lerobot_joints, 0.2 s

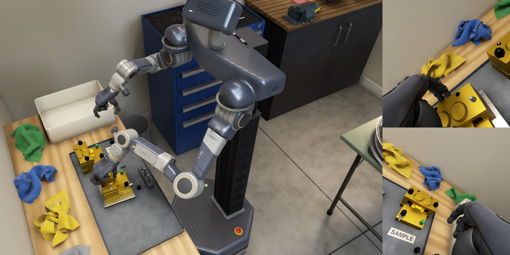R joints 83 51 -86 128 33 -87 41, 413 -277 206, 1 0 -100, 99 -17 1, 41, tips 18 10 118, 14 88 122, 6 43 74, -10 40 66, -21 39 60. L joints 13 49 -77 84 16 -77 61, 528 -18 106, 0 0 -100, -100 8 0, 52, tips 14 -12 124, 24 -79 126, 6 -79 125, -11 -43 56, -22 -42 51. Torso joints 645. Base. Camera 638 915 1272, -34 -62 -71, -88 48 0
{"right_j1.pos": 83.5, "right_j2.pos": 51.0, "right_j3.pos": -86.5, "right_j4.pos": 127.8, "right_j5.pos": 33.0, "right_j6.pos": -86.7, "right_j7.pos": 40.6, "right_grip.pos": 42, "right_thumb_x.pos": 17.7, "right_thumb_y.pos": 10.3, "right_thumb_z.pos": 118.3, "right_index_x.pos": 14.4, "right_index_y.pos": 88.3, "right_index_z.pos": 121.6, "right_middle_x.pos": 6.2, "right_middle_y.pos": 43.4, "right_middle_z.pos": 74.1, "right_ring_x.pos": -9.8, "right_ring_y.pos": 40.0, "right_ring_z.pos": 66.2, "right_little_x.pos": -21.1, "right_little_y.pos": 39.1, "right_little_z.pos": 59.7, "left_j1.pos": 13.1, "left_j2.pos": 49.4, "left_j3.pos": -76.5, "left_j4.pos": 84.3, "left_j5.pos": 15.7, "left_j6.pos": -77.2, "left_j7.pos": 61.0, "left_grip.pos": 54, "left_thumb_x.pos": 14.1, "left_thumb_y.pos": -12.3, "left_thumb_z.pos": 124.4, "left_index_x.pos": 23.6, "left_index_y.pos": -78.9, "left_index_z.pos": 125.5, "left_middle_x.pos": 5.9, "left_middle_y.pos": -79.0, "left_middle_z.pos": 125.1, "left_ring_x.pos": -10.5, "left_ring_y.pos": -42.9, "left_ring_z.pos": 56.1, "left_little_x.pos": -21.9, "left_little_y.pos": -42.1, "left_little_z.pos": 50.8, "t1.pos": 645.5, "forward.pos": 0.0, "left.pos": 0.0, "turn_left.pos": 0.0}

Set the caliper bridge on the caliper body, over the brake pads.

{"right_j1.pos": 83.5, "right_j2.pos": 51.0, "right_j3.pos": -86.5, "right_j4.pos": 127.9, "right_j5.pos": 33.0, "right_j6.pos": -86.7, "right_j7.pos": 40.6, "right_grip.pos": 71, "right_thumb_x.pos": 17.0, "right_thumb_y.pos": -11.2, "right_thumb_z.pos": 123.5, "right_index_x.pos": 14.9, "right_index_y.pos": 101.9, "right_index_z.pos": 124.7, "right_middle_x.pos": 6.2, "right_middle_y.pos": 43.4, "right_middle_z.pos": 74.2, "right_ring_x.pos": -9.8, "right_ring_y.pos": 40.0, "right_ring_z.pos": 66.1, "right_little_x.pos": -20.8, "right_little_y.pos": 39.1, "right_little_z.pos": 59.8, "left_j1.pos": 13.1, "left_j2.pos": 49.4, "left_j3.pos": -76.5, "left_j4.pos": 84.4, "left_j5.pos": 15.7, "left_j6.pos": -77.3, "left_j7.pos": 61.0, "left_grip.pos": 38, "left_thumb_x.pos": 16.3, "left_thumb_y.pos": -48.2, "left_thumb_z.pos": 115.5, "left_index_x.pos": 22.3, "left_index_y.pos": -61.1, "left_index_z.pos": 122.5, "left_middle_x.pos": 5.4, "left_middle_y.pos": -60.3, "left_middle_z.pos": 119.9, "left_ring_x.pos": -10.8, "left_ring_y.pos": -43.2, "left_ring_z.pos": 56.0, "left_little_x.pos": -21.1, "left_little_y.pos": -41.3, "left_little_z.pos": 51.4, "t1.pos": 645.6, "forward.pos": 0.1, "left.pos": 0.0, "turn_left.pos": 0.0}
